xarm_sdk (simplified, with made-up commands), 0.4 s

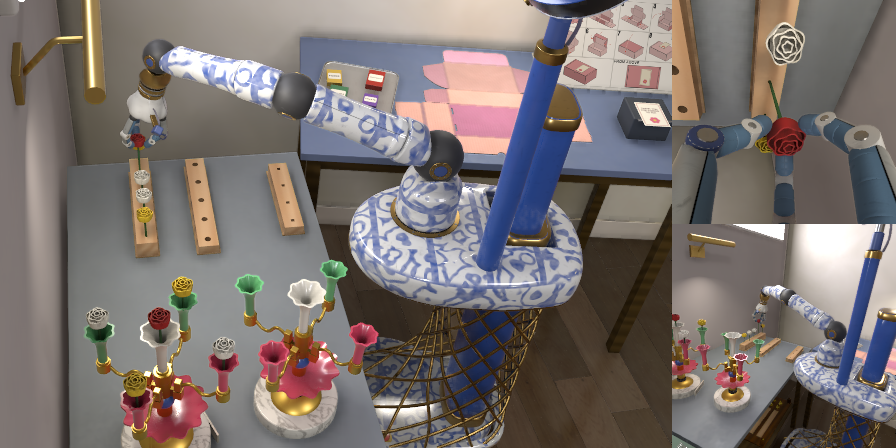R 725 -198 175, 24 -7 -97, 95 -17 25, 30, tips 0 -21 147, 20 12 146, -22 13 147. Base. Camera 465 1489 1489, -10 -73 -68, -99 5 10
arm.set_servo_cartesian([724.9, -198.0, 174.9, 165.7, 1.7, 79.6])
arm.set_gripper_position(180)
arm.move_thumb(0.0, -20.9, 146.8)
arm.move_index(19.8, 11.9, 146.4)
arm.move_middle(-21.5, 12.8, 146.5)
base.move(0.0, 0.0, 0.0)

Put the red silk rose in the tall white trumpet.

arm.set_servo_cartesian([707.9, -181.9, 222.2, 165.7, 1.7, 79.6])
arm.set_gripper_position(92)
arm.move_thumb(0.0, -17.7, 145.5)
arm.move_index(15.6, 9.3, 144.6)
arm.move_middle(-17.3, 10.7, 145.1)
